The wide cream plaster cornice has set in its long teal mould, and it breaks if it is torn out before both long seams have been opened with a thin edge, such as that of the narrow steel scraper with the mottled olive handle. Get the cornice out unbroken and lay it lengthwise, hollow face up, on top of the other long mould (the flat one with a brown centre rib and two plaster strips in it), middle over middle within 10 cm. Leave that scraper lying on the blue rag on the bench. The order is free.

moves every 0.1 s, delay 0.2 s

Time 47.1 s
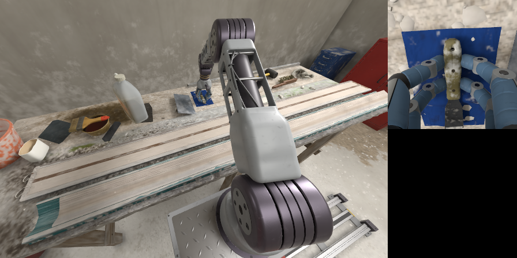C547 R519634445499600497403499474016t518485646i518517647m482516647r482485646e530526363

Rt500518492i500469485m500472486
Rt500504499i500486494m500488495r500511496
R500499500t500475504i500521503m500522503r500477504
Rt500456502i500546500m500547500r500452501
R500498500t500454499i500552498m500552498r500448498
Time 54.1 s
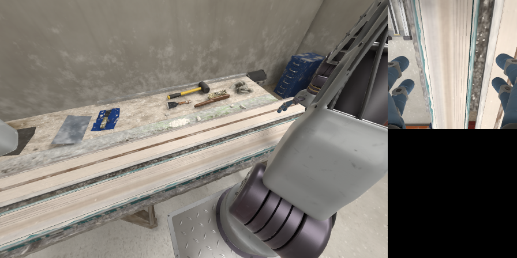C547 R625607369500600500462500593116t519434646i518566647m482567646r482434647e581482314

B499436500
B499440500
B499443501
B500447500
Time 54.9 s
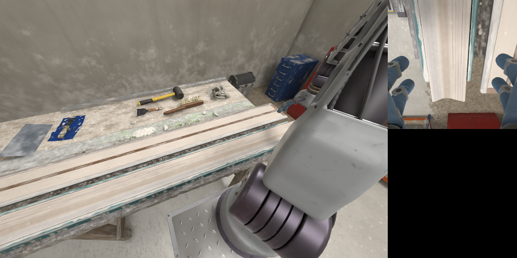C547 R625607369500600500462500593116t519434646i518566647m482567646r482434647e581482314

B500469500
B499474501
B499480500
B500485500
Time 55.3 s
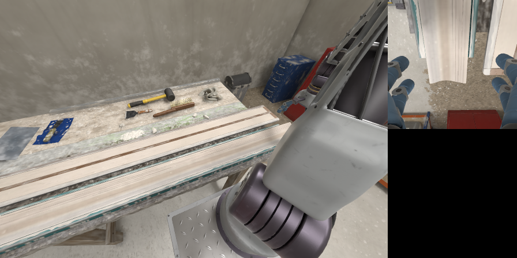C547 R625607369500600500462500593116t519434646i518566647m482567646r482434647e581482314

B500490500
hold
hold
hold
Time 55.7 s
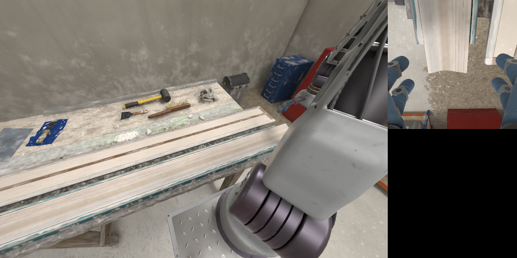C547 R625607369500600500462500593116t519434646i518566647m482567646r482434647e581482314

R503508500
R506518500500501499500
R511529499
R513534499501501498500
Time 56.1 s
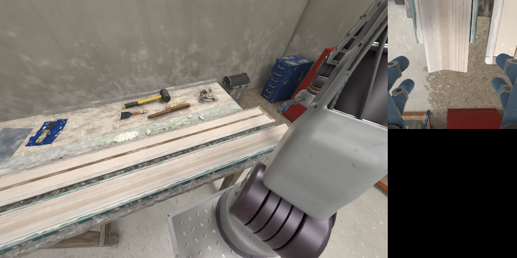C547 R626608369500600500462500593116t519434646i518566647m482567646r482434647e581482315

R512534499
R507528499
R504521499500500500500
R502517500500500501500
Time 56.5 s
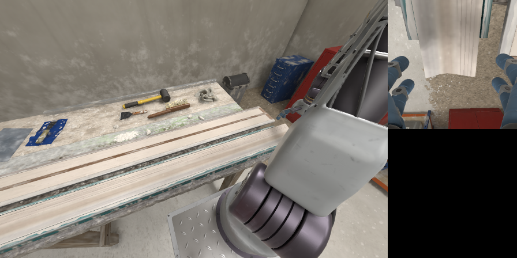C547 R630621369502600501464500593116t519434646i518566647m482567646r482434647e588488320

R500513500
R500509501
R500505500
R500502500
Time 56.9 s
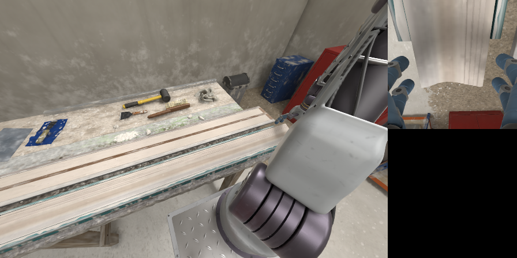C547 R631629369501600501464500593116t519434646i518566647m482567646r482434647e591493323

hold
hold
Rt500503500i500497500m500496500r500503500
Rt500507500i500493500m500492500r500507500
Rt500510500i500490500m500489500r500510500
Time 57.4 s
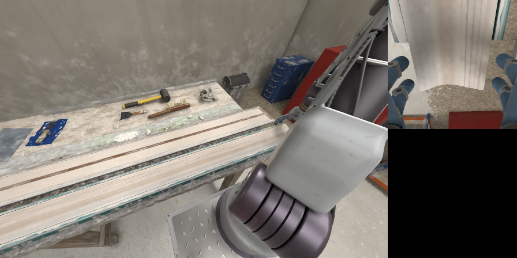C547 R631630369501600501464500593116t519434646i518566647m482566646r482434647e592493323

Rt500510500i500489500m500489500r500511500
Rt500507500i500489500m500489500r500511500
Rt500505500i500489500m500489500r500511500
Rt500492500i500495500m500494500r500499500
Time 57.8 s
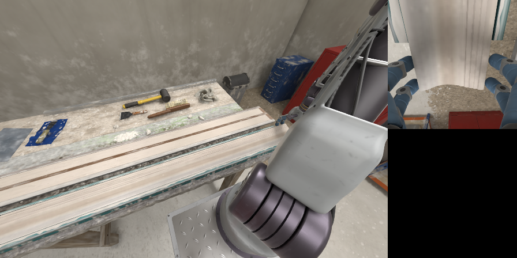C547 R631630369501600501464500593094t519445646i518555647m482554646r482445647e592493323

Rt500500501i500493500m500492500r500508500
Rt500514501i500476498m500474498r500526499
Rt500529499i500460493m500459493r500544494
Rt500530498i500456491m500454490r500548491
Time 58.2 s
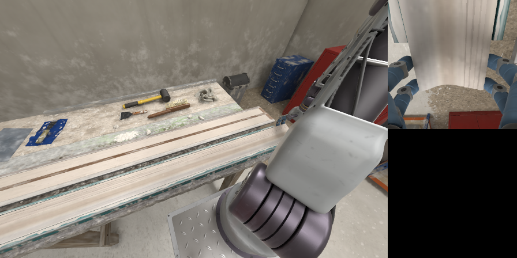C547 R631630369501600501464500593091t519443647i518550647m482550646r482446646e592493324

hold
R500497500500500500500t500528498
R500494500
R500489500
R499480501501500499500
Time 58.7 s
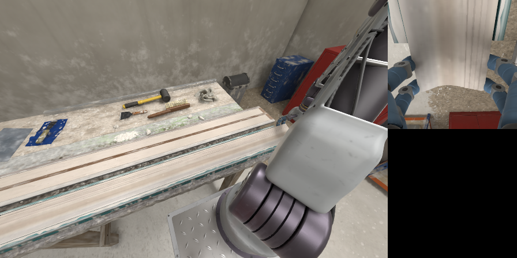C547 R631630369501600500464500593084t519447647i518547646m482548646r482449646e592494324

R497467503502500498500
R494449506504499498500
R492440507505499499500
R490437507506499499500
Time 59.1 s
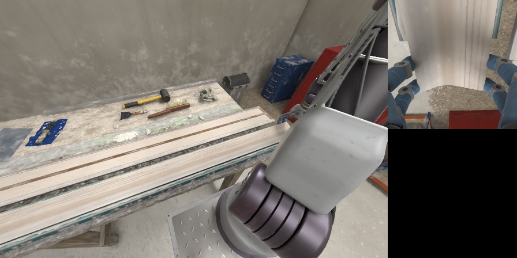C547 R631625369501600501464500593085t518447647i518547646m482548646r482449646e589490321

R488439508506499499500
R488437508507499499500
R488438509507499499500
R488440511507499499500
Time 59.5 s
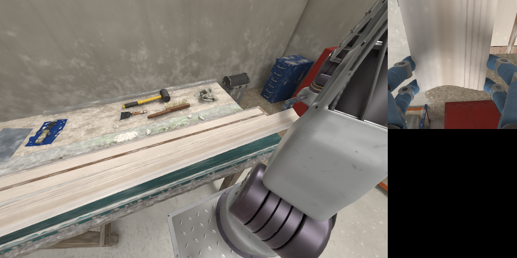C547 R627603373503600507463495593085t518447647i518547647m482548646r482448646e579479311

R485444517507498499500
R483450525507497499500
R480457532506497500500
R478463539505497500500
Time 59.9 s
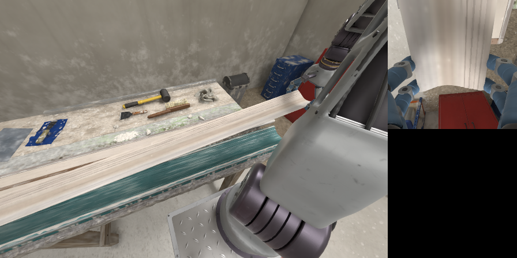C547 R622580378505599514461489591085t518447647i518547647m482547646r482448646e569472302

R476466543505496500500
R475468545506496501500
R476468544506496501500
R476469544506496501500
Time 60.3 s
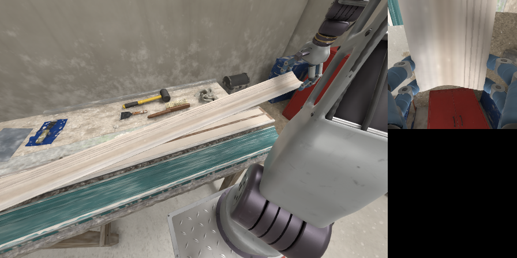C547 R613566393505598519457485589085t519447647i518547647m482547646r482448646e565472304

R476468544506496501500
R476469545506496501500
R476468545507496500500
R477468545507496500500
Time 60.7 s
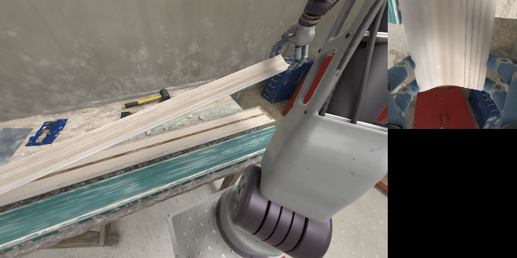C547 R603556412503597524453480586085t519446647i518547647m482547646r482448646e563475312

R478467544506496501500
R479468544506496501500
R481476541506496501500
R484487535506496501500
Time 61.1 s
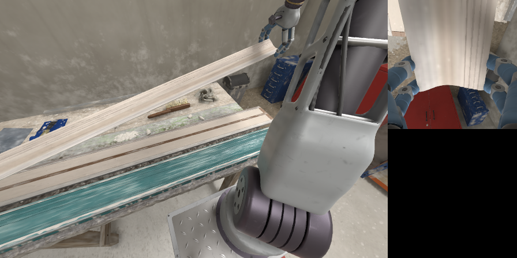C547 R592545430502596529449475582085t519446647i518547647m482547646r482448646e561480322

R490506525504497502500
R495523515502498502500
R499539507501499503500
R500548502501499503500
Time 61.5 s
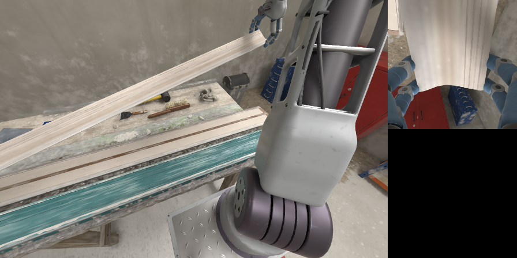C547 R584542445499594534446471579085t519447647i518547647m482547646r482448646e560487332

R500552498500499503500
R499553498500500503500
R499553497499500503500
R498554497499499503500
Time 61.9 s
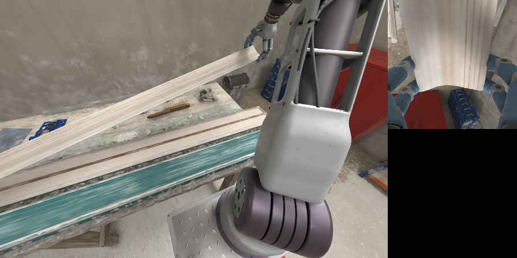C547 R584562447496595532447470579085t519447647i518547647m482547646r482448646e562491336

R499554498499499503500
R500553498500500503500
R501551495499500503500
R503547490499500502500
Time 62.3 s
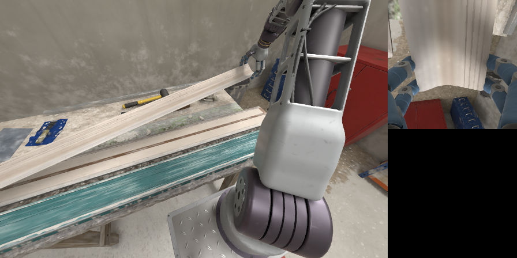C547 R584586447491595530448470580085t519447647i518547647m482547646r482448646e564497342

R507541483497500501500
R511532474495501499500
R515524466493502497500
R517517459493502497500
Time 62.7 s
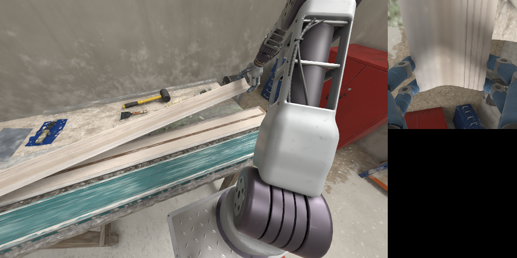C547 R586607445488595528449470581085t519447647i518547647m482547646r482448646e568503347

R518513457493502497500
R518510457493502496500
R516508459492502496500
R514506460492502496500
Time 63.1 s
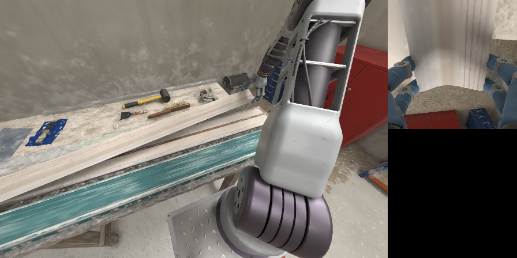C547 R593617430493598518452480586085t519447647i518547647m482547646r482448646e571502345

R513505463491501496500
R511505465491501495500
R509505469491501495500
R507504474491500496500
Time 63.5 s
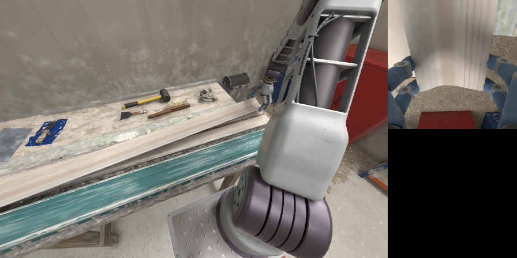C547 R600621415498600507455493589084t519447647i518547647m482547646r482448646e573500342

R505506481492500497500
R503509488493499497500
R500509494494499497500
R499507497
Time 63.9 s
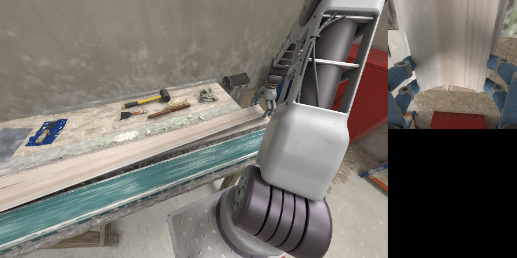C547 R604625405503600496457505590084t519447647i518547647m482547646r482448646e574500342

R499504498498499499500
hold
hold
R499506497t500521500i500467495m500467495r500536496
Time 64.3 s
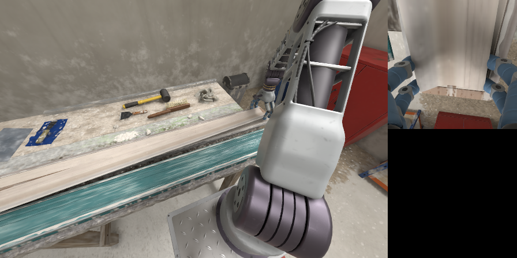C547 R604628404506599489457512590084t519447647i518547647m482547646r482448646e574503345

R499507497t500507501i500489500m500488500r500512501
Rt500499500i500501500m500501500r500500501
R500503499r500499500
R500503499t500499500i500504501m500504500
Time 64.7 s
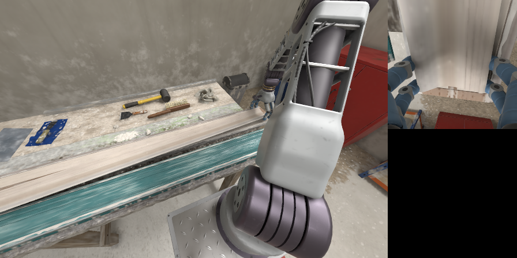C547 R604630404506599489457513589081t519447647i518543646m482543646r482448646e574504345

Ri500504501m500504500r500499500
R499502499t500498500i500507501m500506500r500498500
Rt500495500i500515500m500512500r500494500
R500501499t500492499i500522499m500515500r500490500
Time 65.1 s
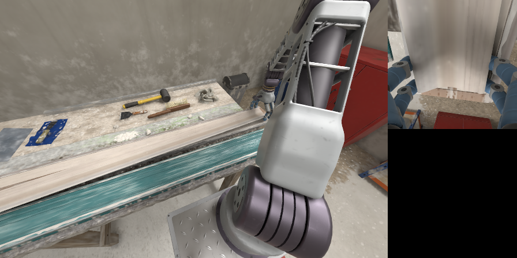C547 R604630404506599490457512589085t519444647i518544646m482547646r482446646e574504345

R500500499t500488499i500527498m500513500r500489500
R498495498t500492500i500526496m500509500r500491500
R495487497t500497500i500510498r500496500
R493476496t500502501i500497501r500501500
